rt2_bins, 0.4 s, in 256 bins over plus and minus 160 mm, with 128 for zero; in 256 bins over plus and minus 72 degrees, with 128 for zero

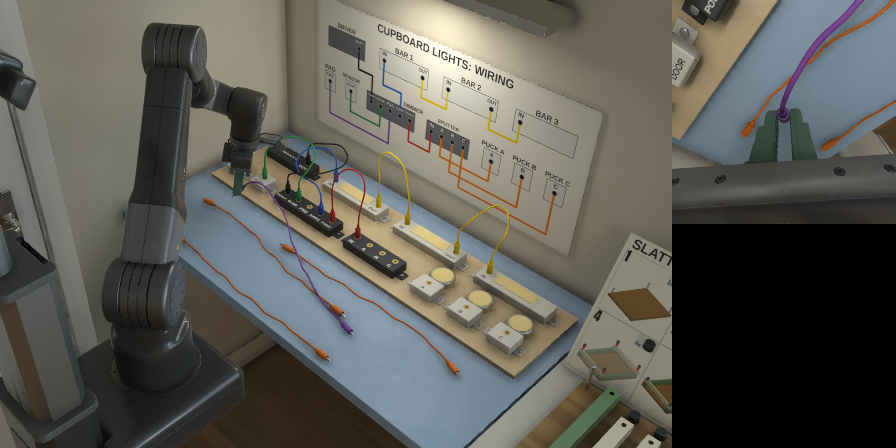R 527 308 100, -12 12 -99, -71 -70 0, 11. Camera -469 -955 1233, 57 54 -61, 69 -72 1

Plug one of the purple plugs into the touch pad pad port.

0 149 188 135 101 101 169 255
